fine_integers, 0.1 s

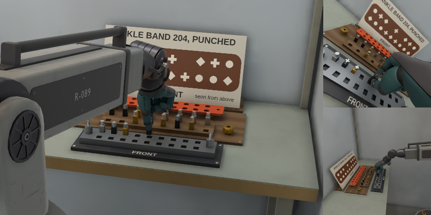R 680 157 55, 2 1 -100, 94 34 3, 0, tips 15 41 122, 16 63 122, 7 33 74, -8 28 64, -17 31 57. Base. Camera -280 -465 604, 78 48 -41, 53 -84 3
68024,15720,5517,18018,25579,378,0,1533,4074,12163,1560,6298,12233,671,3333,7445,-756,2834,6439,-1698,3081,5681,0,0,0

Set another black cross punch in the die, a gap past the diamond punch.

68001,15740,5548,18018,25575,369,0,1616,5294,11644,1646,5409,12048,671,3252,7131,-771,2838,6305,-1637,3014,5774,-1,2,0
